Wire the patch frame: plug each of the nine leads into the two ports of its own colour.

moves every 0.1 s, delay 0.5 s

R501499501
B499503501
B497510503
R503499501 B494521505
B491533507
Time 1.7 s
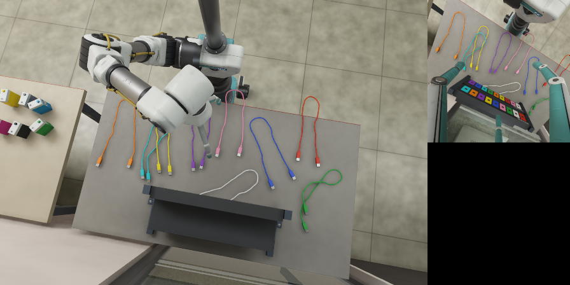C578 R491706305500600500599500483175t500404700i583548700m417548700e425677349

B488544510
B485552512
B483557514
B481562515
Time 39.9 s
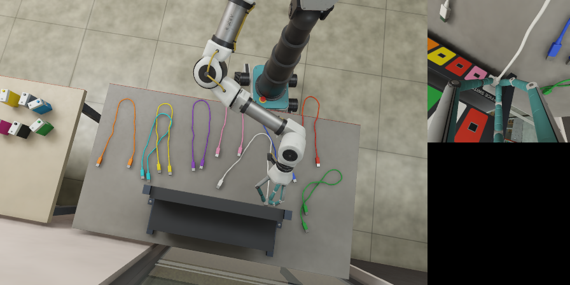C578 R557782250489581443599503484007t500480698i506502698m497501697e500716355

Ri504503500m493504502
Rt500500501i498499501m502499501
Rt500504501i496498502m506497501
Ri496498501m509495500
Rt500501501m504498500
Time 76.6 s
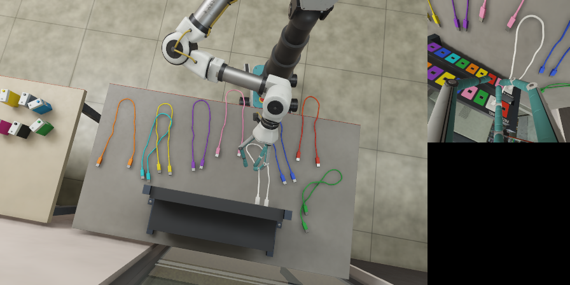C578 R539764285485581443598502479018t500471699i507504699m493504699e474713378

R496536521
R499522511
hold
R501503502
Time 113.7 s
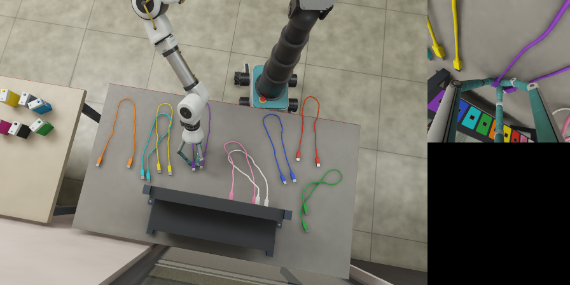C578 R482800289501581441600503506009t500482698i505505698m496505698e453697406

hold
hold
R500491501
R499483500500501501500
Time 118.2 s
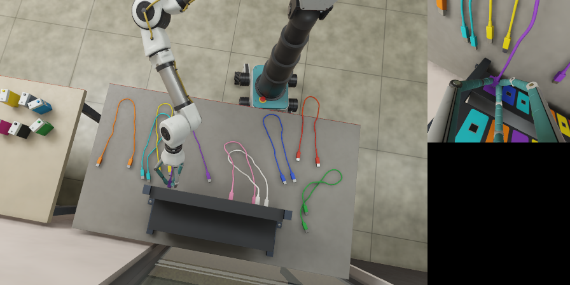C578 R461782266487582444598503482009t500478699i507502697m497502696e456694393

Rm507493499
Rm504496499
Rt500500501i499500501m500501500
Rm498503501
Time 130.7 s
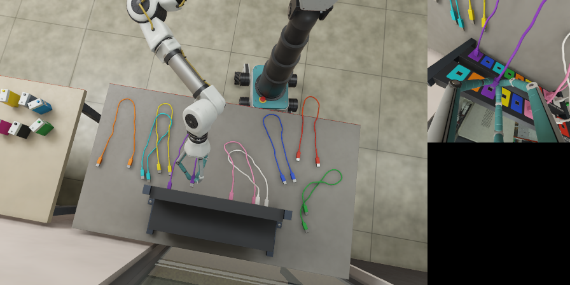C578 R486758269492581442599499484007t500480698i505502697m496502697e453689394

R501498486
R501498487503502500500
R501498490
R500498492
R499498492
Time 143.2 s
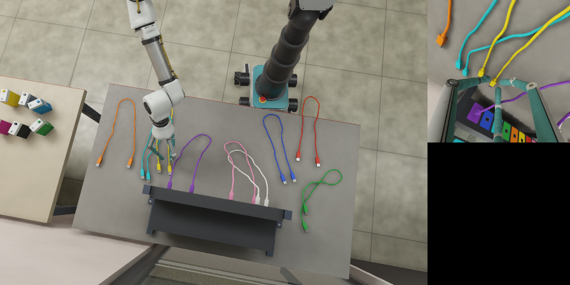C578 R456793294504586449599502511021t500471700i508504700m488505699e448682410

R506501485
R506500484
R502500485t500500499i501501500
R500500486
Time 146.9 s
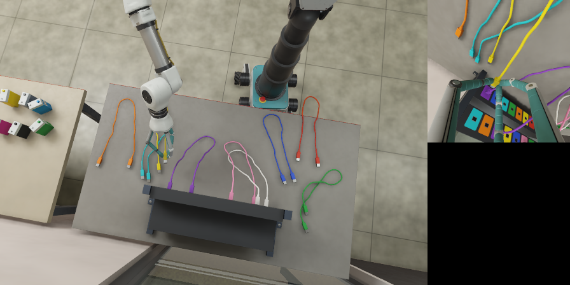C578 R456771294502581441600502505007t500481698i505502698m496503698e445668418

R562493468500505499500
R563497467500505499500
R563499467500505500500
R561506469500505500500
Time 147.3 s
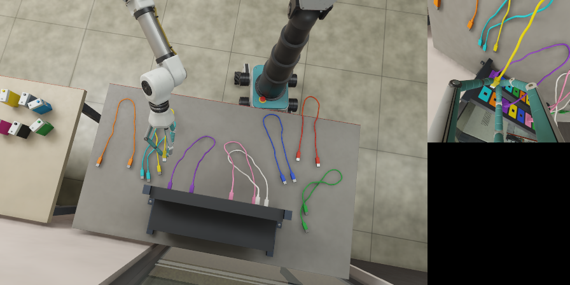C578 R463753291499581441600501499007t500481698i505502698m496503698e445665418

R556512470500505500500
R541516472499504500500
R525513475499503500500e518523471
R511509483
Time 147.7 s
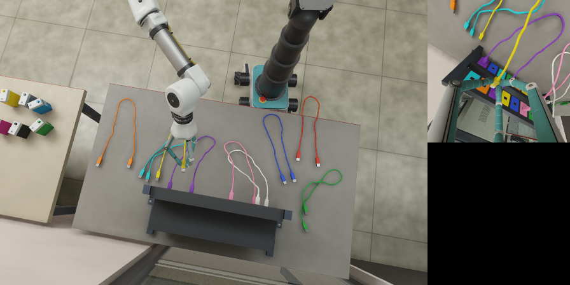C578 R482752280497581441600499494007t500481698i505502698m496503698e448680405

hold
hold
hold
hold
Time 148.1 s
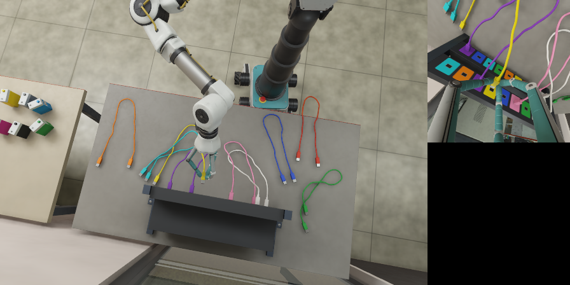C578 R497757270494581442599499489007t500481698i505502698m496503698e456694392

hold
hold
R501497495501503497500
R500496489502506495500
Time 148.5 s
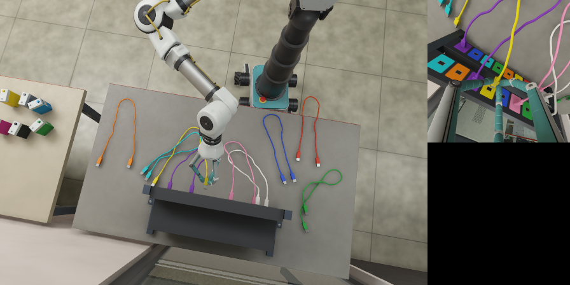C578 R498758268494581441599499488007t500481698i505502698m496503698e457695389

R500495485502507495500
R500496486502506496500
R500497489
R500498492
R499498491
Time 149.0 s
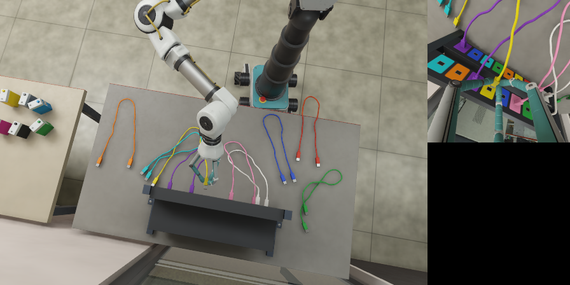C578 R497758266494581442599497486007t500481698i505502698m496503698e458695388

R499498491
R500498493
hold
hold
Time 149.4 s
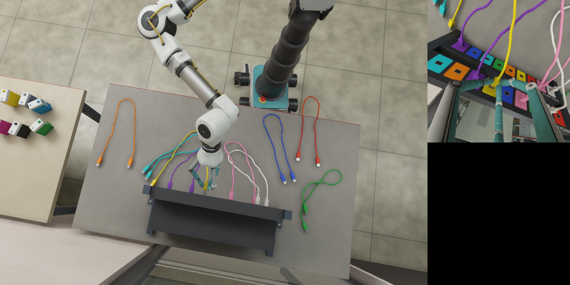C578 R497757262494583444598494481007t500481698i505502698m496503698e460696384

hold
hold
hold
R501499497500499503500
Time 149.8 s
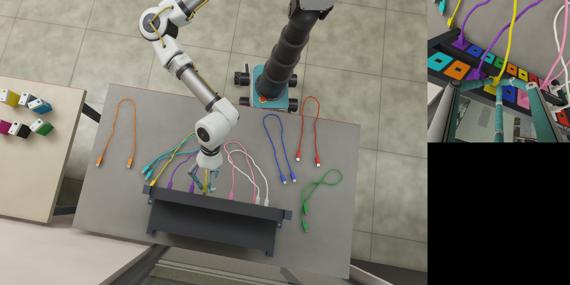C578 R497757260494583444598494480008t500480698i507501698m498502697e461697383

R502500496500499505500
R501499496499500501500
R500498496498500496500
hold
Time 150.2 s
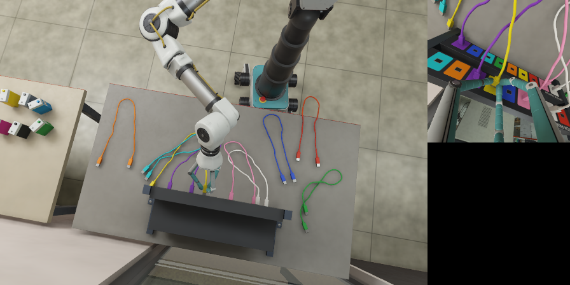C578 R497757260494583444598494480008t500480698i507501698m498502697e461697383

R500498498499499499500
hold
hold
R501498498500500501500
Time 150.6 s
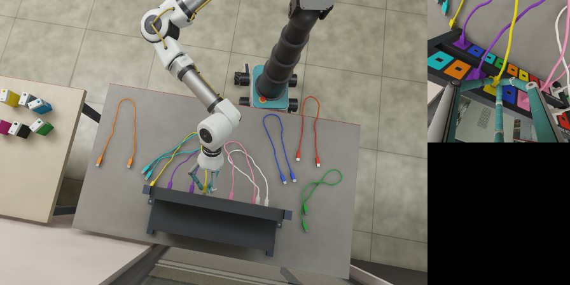C578 R497758260493583444598495480008t500480698i507501698m498502697e462697382

hold
hold
hold
Rt500489500i507504500m489507503
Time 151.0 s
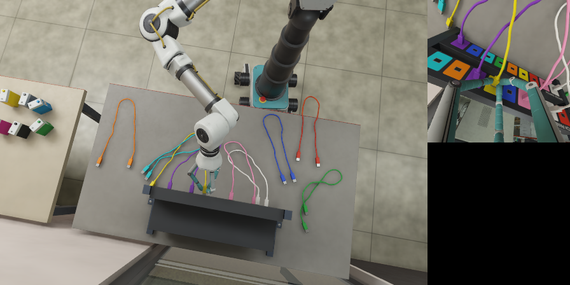C578 R496758260494583444598493481008t500480698i507501698m498502697e461697383

Ri508505500m487508504
Rt500488500i508505499m486508504
Rt500496500i502502500m494503501
Rt500502501i498499501m494502501
Rt500505501i496498501m496500501
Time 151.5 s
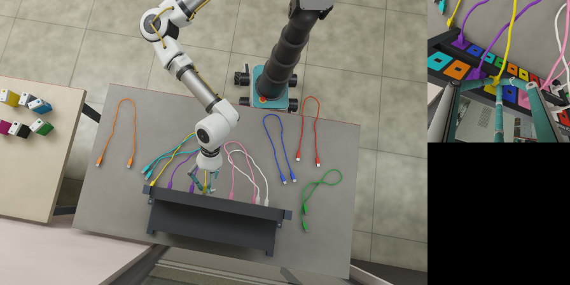C578 R496758260494583445598494480008t500480698i508501698m498502697e462697382

Rm497498500
Rm498497501
Rm498496501
Rm499496501
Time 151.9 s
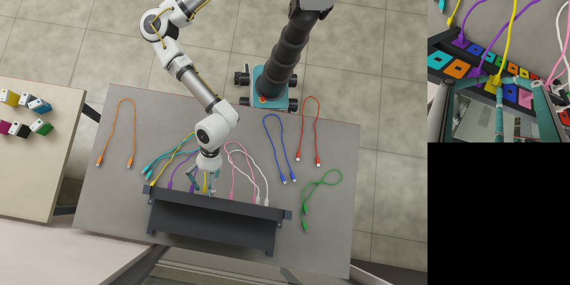C578 R496758259494583444598494480028t500468698i515506698m490508699e462697382

hold
Rm499500500
R501499501m500503499
Rm500505499
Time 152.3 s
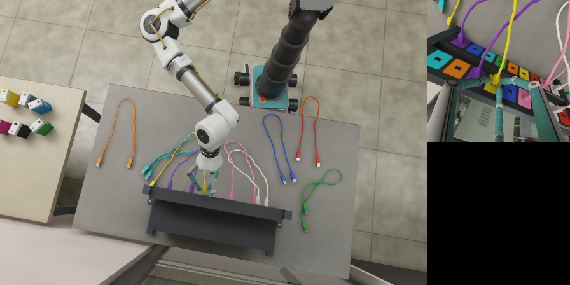C578 R497757259494583444598494481021t500472699i511504699m491506699e462697382

R502500504m499507499
R502502510499499500500
R502504516498498500500m499501501
R501504520497498501500t500498500i499501500m499497501
R501503517i499501501m500496501
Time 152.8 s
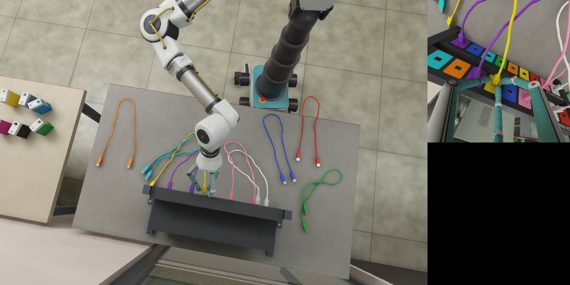C578 R496758259494583444598494481020t500472699i511504699m492505699e462697382

R502502511498499500500t500498501i499501501
R502500505t500498501m500498501
Ri499501500m500499500
hold
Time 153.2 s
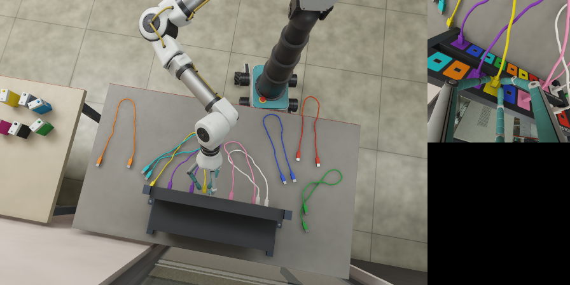C578 R496759262495582443598494482023t500472699i511504699m491510699e460697386

hold
Rt500509501i490495496m509494496
Rt500510501
Rt500511500m507496498
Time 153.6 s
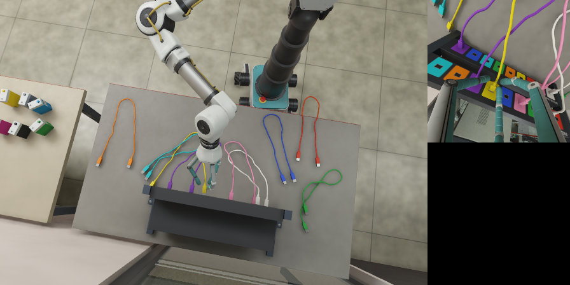C578 R497760265495581441598493483023t500469700i510505700m490506700e458696389

Rt500513499i496498499
Rt500513498
Rt500514497m505497498
Rt500516495m509492495
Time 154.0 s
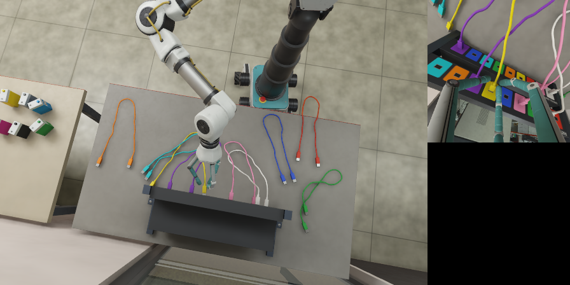C578 R497760265495581441598493483010t500477701i504502697m495503698e458696389

Rt500517495m512487493
Rm512484493
Rm510481492
Rm509485494
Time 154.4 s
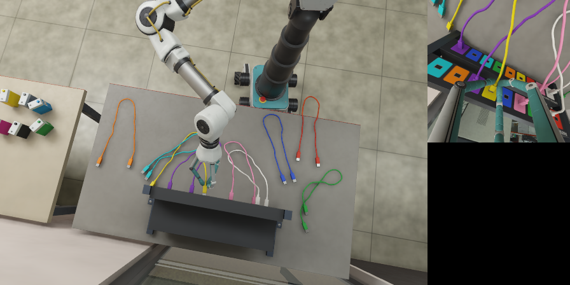C578 R496760265495581441598493483005t500486701i504502698m495506699e458696389

Rm510481492
Rm509480492
hold
R501498499
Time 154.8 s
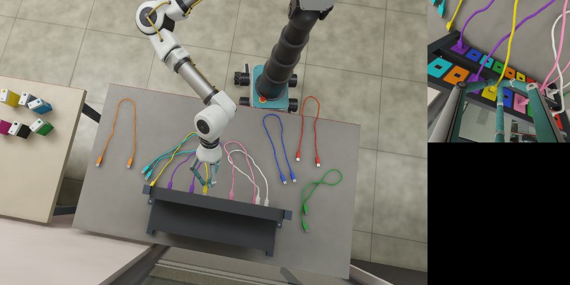C578 R497760265495581441598493483004t500488700i505503698m497506698e458696389

R500497497
R500497494
R499497490
R499497487
R498496482
R498496481m503490498
R499496482m504486497
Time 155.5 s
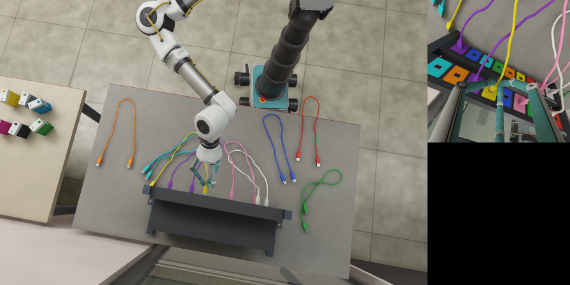C578 R497759265495581441598493483004t500488700i505503698m497506698e458696388

R500497489m505482496
R500498494m507481495
R501499498m508481494
R501499501m509480493
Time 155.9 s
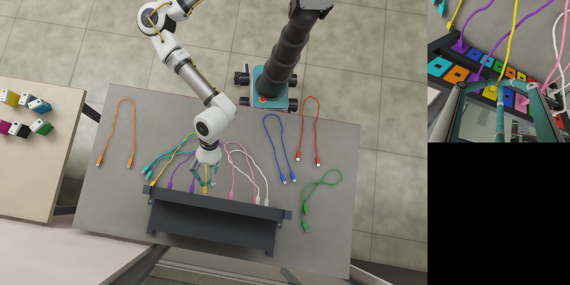C578 R496759263495581442598493483004t500487700i506502698m499505697e460697386

R502499502
hold
hold
Rm503490496
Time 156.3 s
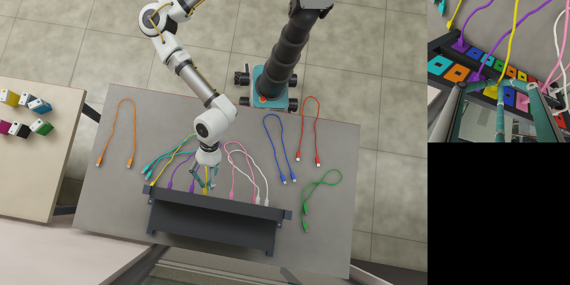C578 R496759263495581442598493482005t500488700i507503698m499506698e460697386

Rm505486494
Rm505482494
Rt500490500i502501502m501487496
Rt500494498i502501501m500488496
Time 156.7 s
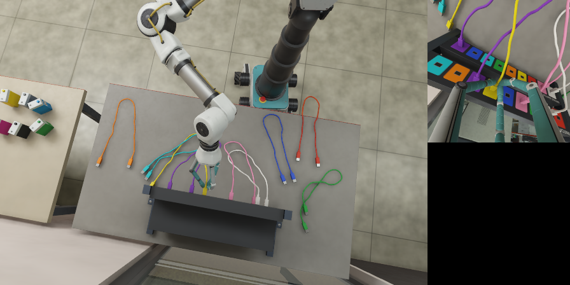C578 R496759263495581441598493483004t500487700i506503698m498506698e459697387

Rt500494498m498491497
Rt500494498m496497500
Rt500490500m492505504
Rt500489501m491511505
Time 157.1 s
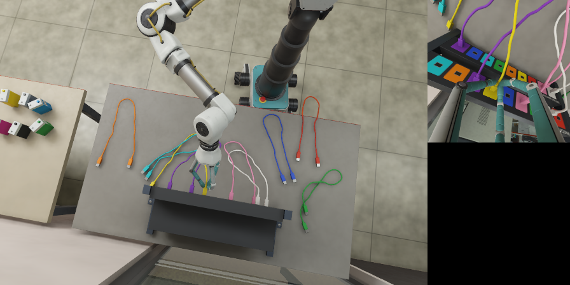C578 R496759263495581441598493483005t500486700i506503699m497505697e459697387

Rt500494502m491514505
Rm492514504
Rt500501501m500500501
Rm503491499
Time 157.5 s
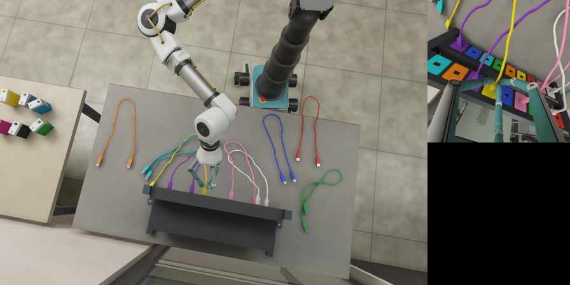C578 R497759263495581441598493483012t500475698i508505700m498502695e459697387

Rt500501500m504489499
hold
Rm501497500
Rm501495499
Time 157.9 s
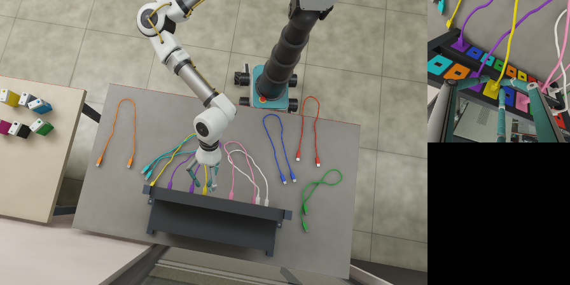C578 R496759263495581441598493483027t500469700i508504699m489516701e459697387

Rt500501500m502493499
R501494503m502492498
R501487506m503492498
R494480511500501501500
R481475516500503501500m504493497
R465479518500506501500m502498499
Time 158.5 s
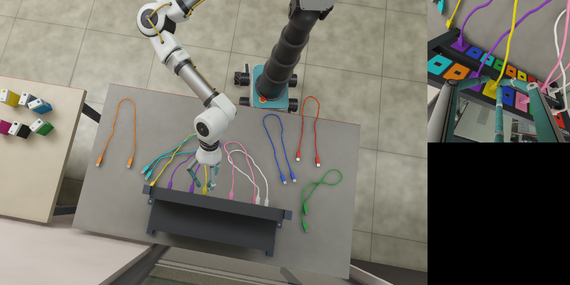C578 R497759263495581441598493483019t500471700i508504699m492505700e459697387

R453487515500508501500m499505501
R445498511501510502500m498506502
R441506509501511502500m497504501
R444517508501511502500m498502501
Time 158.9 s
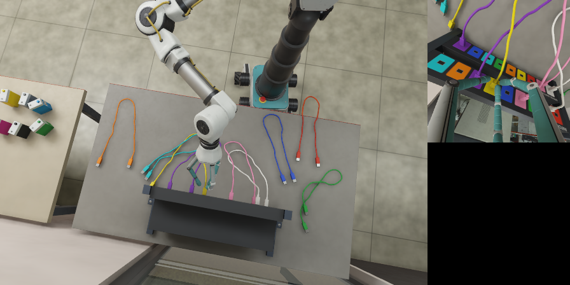C578 R495755265494581441598494482016t500471700i508504699m495498698e457694389

R452530507500511502500
R459542506500510502500
R463549505500510502500
R465552505501510502500
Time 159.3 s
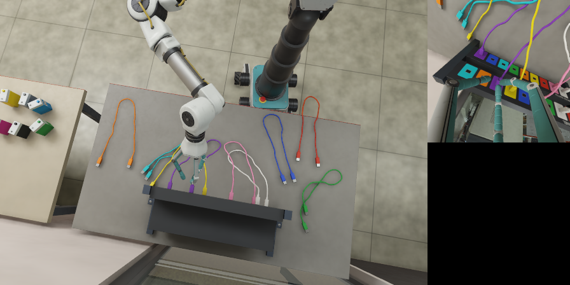C578 R477753269487581443596495472018t500471700i508504699m493503699e453689396

R465552506501511502500
R467551505501511502500e510521494
R467551506500510502500
R473546504500508502500
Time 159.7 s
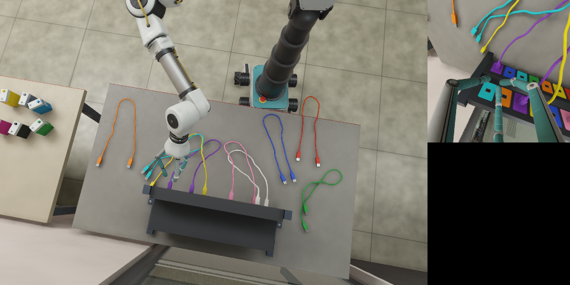C578 R462765271480581445592497461018t500471700i508504699m492504700e453691398

R480538504500506502500
R489527503
R496514502500502501500
hold
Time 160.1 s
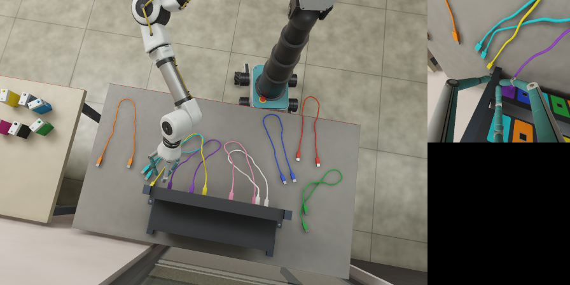C578 R450782273472581449587499451019t500471700i508504699m492504700e456697397

hold
hold
R502506501
R503514501
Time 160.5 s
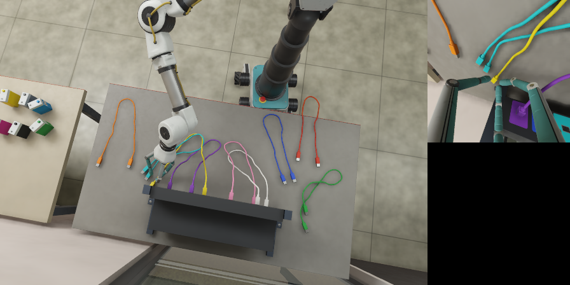C578 R444793273468581451584501446019t500471700i508504699m492504700e459703395

R503519501
R503518502499500499500
R501511502
R501505502
hold
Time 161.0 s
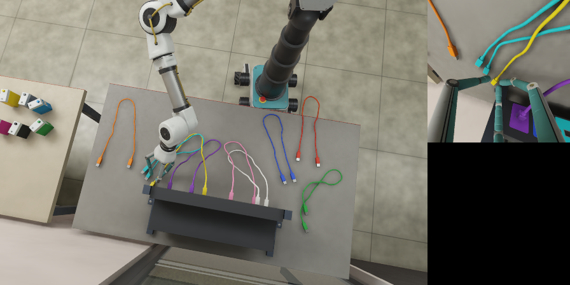C578 R444794273468581451584501446019t500471700i508504699m492504700e459704395

Ri501500501
Ri502500502
Ri503501503
Rt500512500i502501501m508496496
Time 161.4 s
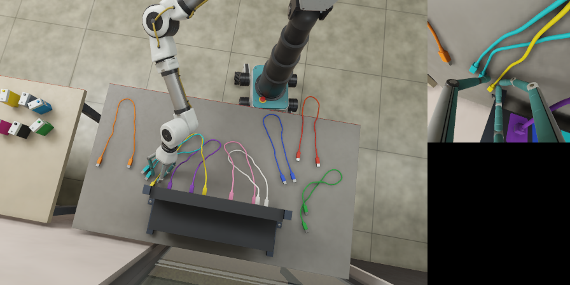C578 R444800274468581450584500446018t500471700i507504699m492504700e461707395

Rt500519495i493496495
Rt500519494i492494495
Rt500517495i491495495
Rt500513497i494497497m504499499
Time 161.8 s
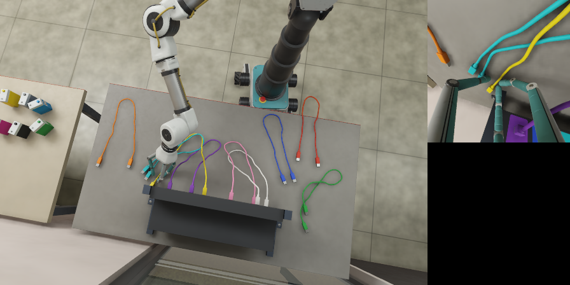C578 R444800274469581450584499446017t500471700i506504699m492504700e461707395

Rt500514497i495497498
Rt500515495
Rt500515495
Rt500515494
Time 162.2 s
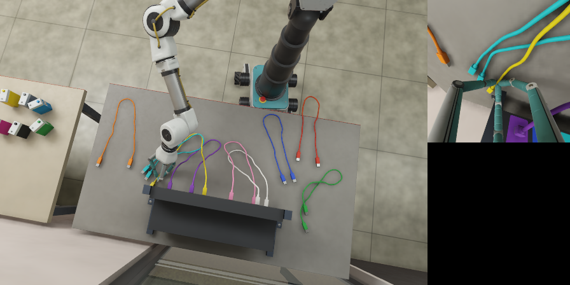C578 R444800274469581450584499446001t500489696i505502698m496501697e461707395

Rt500515494
Rt500516494
hold
Rt500516494
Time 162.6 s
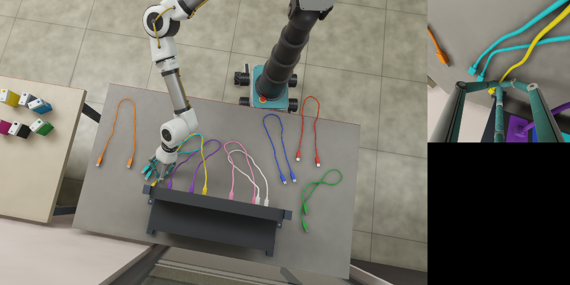C578 R444800274469581450584499446000t500495696i505506698m496505698e461707395

Rt500516493
Rt500516493
hold
R502498502t500516493
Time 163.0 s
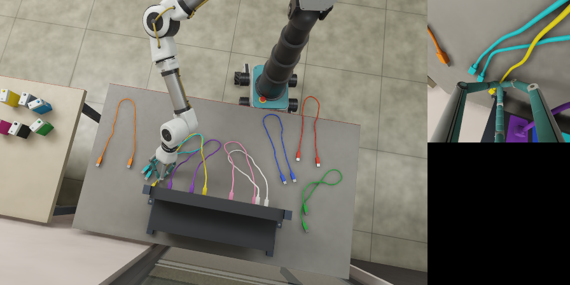C578 R444800274469581450584499446001t500496696i505507699m496506698e461707395

R503498507500498500500
R505498512500497500500
R506498518500496500500
R508498520500495500500
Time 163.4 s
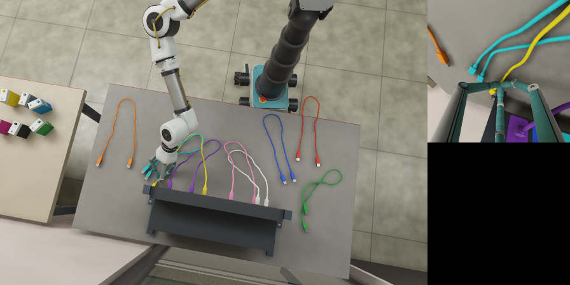C578 R444800274469581450584499446001t500497696i505508699m496507698e461707395

R508498521500495500500
R509499521500495500500
R508499521500495500500
R507499519500496500500
